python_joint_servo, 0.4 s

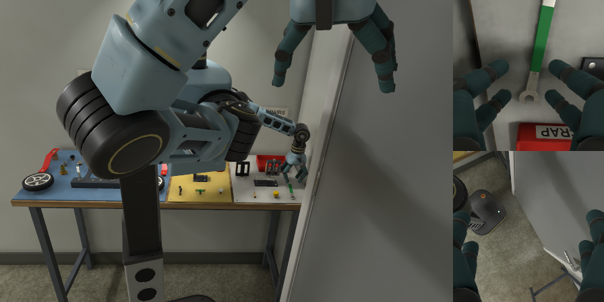R joints 71 145 -19 102 -24 115 -135, 141 -399 657, 43 29 -86, 71 -70 12, 112, tips 19 -66 131, 19 66 131, -19 66 131, -19 -66 131. L joints 55 24 -72 50 -116 72 -169, 559 225 36, 0 -1 -100, -97 24 0, 38, tips 19 27 131, 19 -27 131, -19 -27 131, -19 27 131. Torso joints 844. Base. Camera -113 -715 731, 31 83 -46, 95 -32 6
right.servo_j([1.240, 2.529, -0.328, 1.777, -0.415, 2.011, -2.349])
right.gripper.move(0.112)
right.move_thumb(0.019, -0.066, 0.131)
right.move_index(0.019, 0.066, 0.131)
right.move_middle(-0.019, 0.066, 0.131)
right.move_ring(-0.019, -0.066, 0.131)
left.servo_j([0.960, 0.422, -1.254, 0.871, -2.025, 1.249, -2.953])
left.gripper.move(0.038)
left.move_thumb(0.019, 0.027, 0.131)
left.move_index(0.019, -0.027, 0.131)
left.move_middle(-0.019, -0.027, 0.131)
left.move_ring(-0.019, 0.027, 0.131)
torso.move(0.844)
base.move(0.000, 0.000, 0.000)

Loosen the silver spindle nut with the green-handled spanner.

left.servo_j([0.965, 0.388, -1.258, 0.812, -2.026, 1.233, -2.977])
left.gripper.move(0.040)
left.move_thumb(0.019, 0.028, 0.131)
left.move_index(0.019, -0.028, 0.131)
left.move_middle(-0.019, -0.028, 0.131)
left.move_ring(-0.019, 0.028, 0.131)
